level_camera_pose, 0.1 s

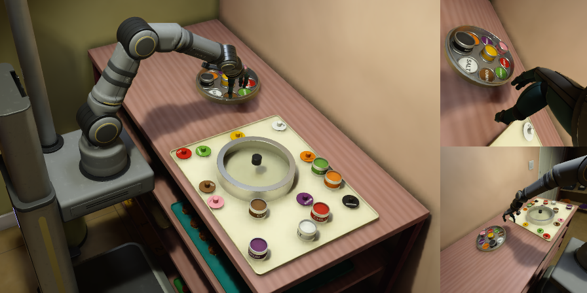R 106 1035 1416, 0 100 0, 53 0 85, 62, tips 13 2 105, 18 77 106, 3 77 105. Base. Camera 1141, 3 67 74, 100 -5 0
R526759604500600500553500585062t500500500i500500500m500500500 B500500500

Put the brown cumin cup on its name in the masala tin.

R529759588499600500556500583063
